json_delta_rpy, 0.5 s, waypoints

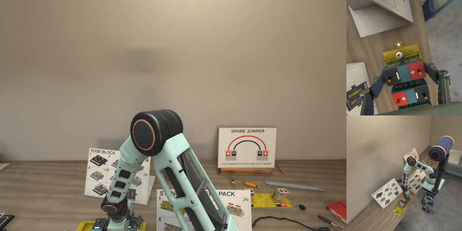R 250 345 67, -1 0 -100, -100 -1 1, 109. Base. Camera 12 136 797, 90 0 -44, 0 -100 0

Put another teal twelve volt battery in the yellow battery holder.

{"arm": {"position": {"x": 0.0, "y": 0.3, "z": -0.7}, "rotation": {"roll": 0.1, "pitch": -0.4, "yaw": -0.2}, "grip": 0.71}, "base": {"forward": 0.1, "left": 0.5, "turn_left": 0.0}}
